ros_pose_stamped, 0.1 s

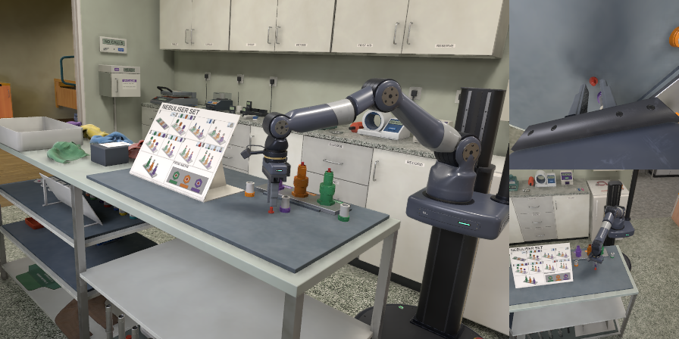R 611 -342 50, 0 0 -100, -61 -79 0, 24. Base. Camera 1486 324 421, -74 -63 -25, -66 75 6
pose: {position: {x: 0.6113, y: -0.3419, z: 0.0503}, orientation: {x: 0.946, y: -0.324, z: -0.002, w: 0.001}}
gripper: {position: 0.0245}
base: {forward: 0.0000, left: 0.0000, turn_left: 0.000}

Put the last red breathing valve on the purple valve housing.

pose: {position: {x: 0.6117, y: -0.3415, z: 0.0362}, orientation: {x: 0.946, y: -0.324, z: -0.002, w: 0.001}}
base: {forward: 0.0000, left: -0.0002, turn_left: 0.000}
